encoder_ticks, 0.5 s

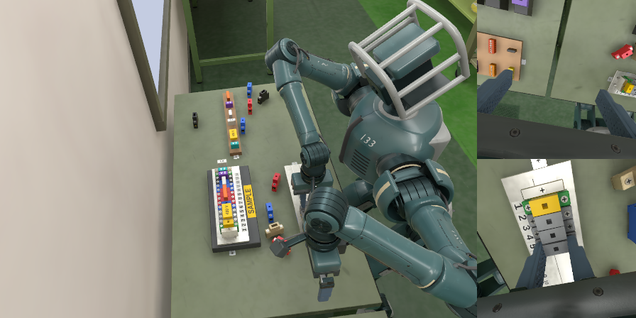R joints 125 -4 -108 111 -62 61 12, 268 78 61, 0 0 -100, 100 1 0, 29. L joints 165 70 -132 101 -61 115 -152, 337 401 279, 0 -1 -100, -1 -100 1, 110. Torso joints 260. Base. Camera 481 772 1028, -1 -68 -73, -99 9 -7
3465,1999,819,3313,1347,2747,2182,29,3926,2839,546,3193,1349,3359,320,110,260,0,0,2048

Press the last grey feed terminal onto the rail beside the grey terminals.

3448,1986,796,3314,1325,2724,2193,19,3923,2837,545,3188,1349,3358,316,110,259,0,0,2048
